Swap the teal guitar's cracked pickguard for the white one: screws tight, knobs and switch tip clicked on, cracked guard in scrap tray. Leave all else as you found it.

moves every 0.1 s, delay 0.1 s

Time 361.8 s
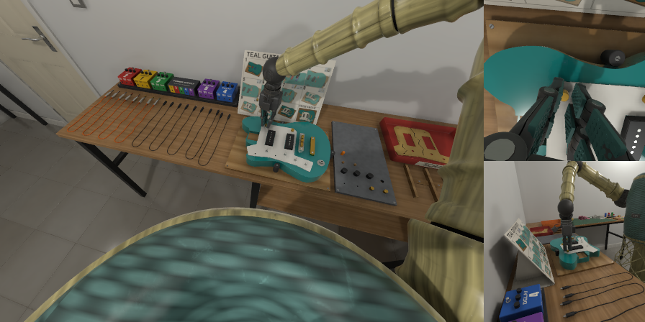C554 R531636406500600500593500464014e601507340 E507555

R499500500500447500500
R499501500499448500500e519522503
R500500500499448500500
R500501500500448500500e516519501
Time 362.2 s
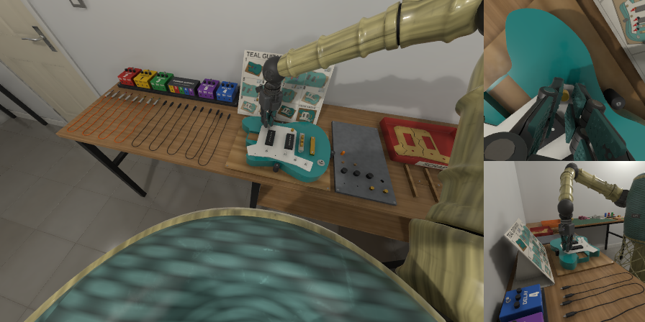C554 R531636406500600499590500543014e610516341 E507555

R499500500500448500500
R499500499500447500500e514518501
R499499500500447500500
R500501500500448500500e511516501
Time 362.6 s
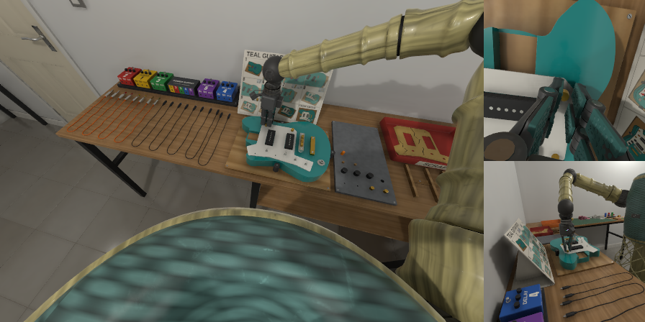C554 R531636406500600500531500595014e616524341 E507555

R500500500500448500500
R500500499500448500500e509515501
R499500499500448500500
R499501500500449500500e508515501
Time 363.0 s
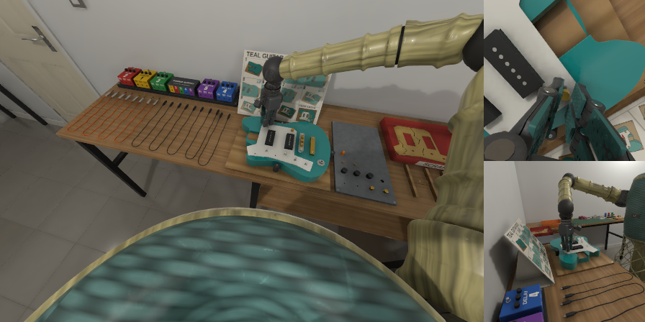C554 R531636406500600500453500588014e620531342 E507555

R500499500500450500500
R500500500499450500500e507512500
R499499500500450500500
R499501500500450500500e506511500
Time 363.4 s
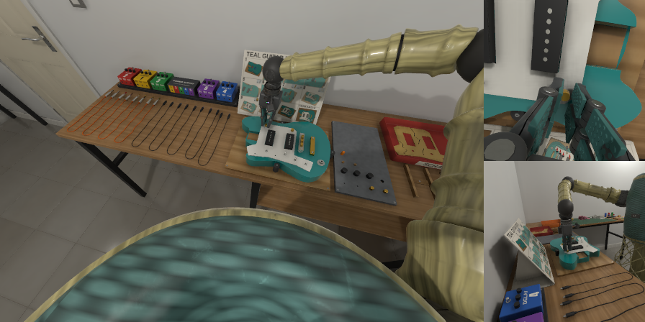C554 R531636406500600500405500531014e623536342 E507555

R500500500500450500500
R501502500500450500500e504512501
R499507500500450500500e506516501
R499510500500455500486e503514502
